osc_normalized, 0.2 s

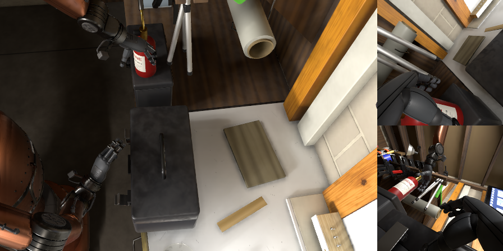R 467 -1 1093, 71 67 -23, 22 11 97, 81, tips 13 -11 103, 17 88 105, 3 90 105, -11 90 102. L 568 205 1275, 0 0 -100, -100 0 0, 81, tips 13 10 103, 18 -89 104, 3 -89 105, -11 -90 102. Camera 554 -517 2113, 14 49 -86, 98 -17 7

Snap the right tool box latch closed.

[-0.036, -0.285, -0.038, 0.060, 0.057, -0.040, -1.00, 0.000, 0.000, 0.000, 0.000, 0.000, 0.000, 0.000, 0.000, 0.000, 0.000, 0.000, 0.000, 0.000, 0.000, 0.000, 0.000, 0.000, 0.000, -1.00, 0.000, 0.000, 0.000, 0.000, 0.000, 0.000, 0.000, 0.000, 0.000, 0.000, 0.000, 0.000]
